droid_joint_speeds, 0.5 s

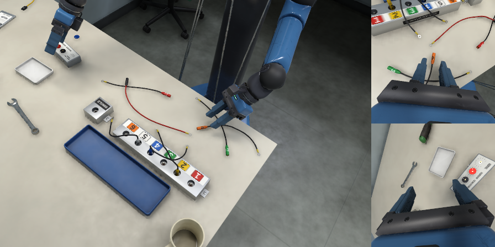R joints 22 -4 109 0 -69 -143, 503 -384 130, 54 -21 -82, -75 -56 -35, 94. L joints 12 -24 107 37 -59 116, 386 159 43, 51 -43 -75, -64 -77 0, 33. Torso joints 750. Camera 905 326 779, -51 -26 -82, -56 83 9

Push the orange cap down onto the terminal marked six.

[0.00, 0.00, 0.00, 0.00, 0.00, 0.00, 0.00, -0.15, 0.09, -0.18, 0.00, 0.16, 0.06, 0.78, 0.000]
